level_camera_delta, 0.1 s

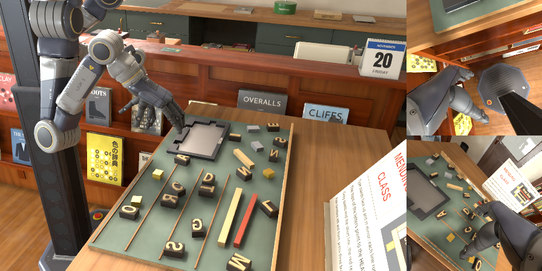R -105 453 820, 0 100 0, 100 0 -7, 96, tips 15 -12 123, 21 106 124, 4 103 125, -13 105 122, -28 104 102. L -249 655 1224, -53 82 -19, -84 -54 2, 96, tips 15 12 123, 21 -106 124, 4 -106 125, -13 -107 122, -28 -104 102. Base. Camera 645, 1 51 86, 100 -3 0

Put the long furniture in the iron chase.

R500500500500500500479i495500500m501444465r502437471l505448499 L500500500 B500500500
